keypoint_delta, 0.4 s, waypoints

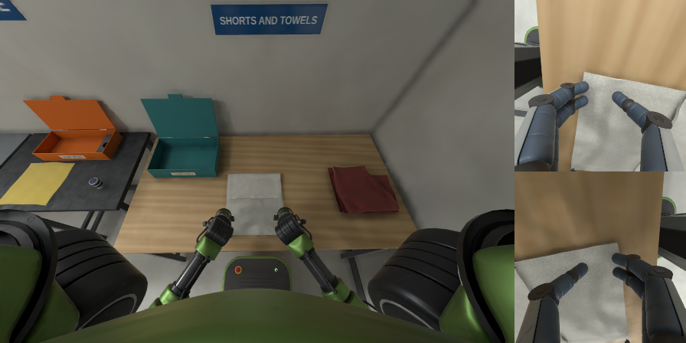R 114 817 210, 0 100 0, -8 0 -100, 34, tips 0 -26 145, 12 25 146, -12 25 146. L -136 818 204, 0 100 1, -12 -1 99, 33, tips 0 26 145, 12 -25 146, -12 -25 146. Base. Head 0 58. Camera 854, 0 85 53, 100 0 0

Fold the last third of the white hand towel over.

R501512500500500495500500504t500501499i500499500m500500499 L498513501499499504500499495t500500500i500500500m500500500 E498500
